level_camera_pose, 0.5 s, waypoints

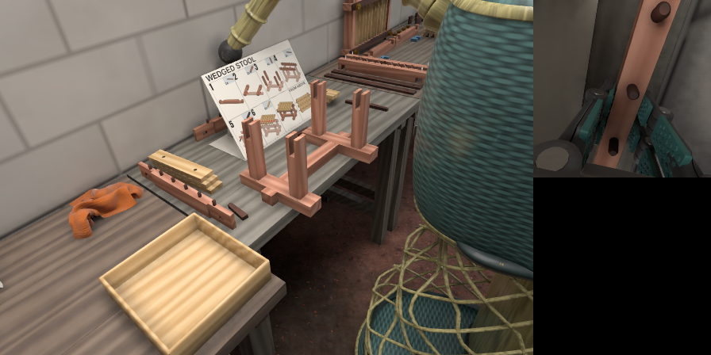R -171 599 1292, -2 100 1, -70 -2 71, 26. Base. Camera 1438, -6 59 81, 100 10 0
R457650573498600501430498571026 B500500500

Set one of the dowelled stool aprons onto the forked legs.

R457643573498600501430498571000
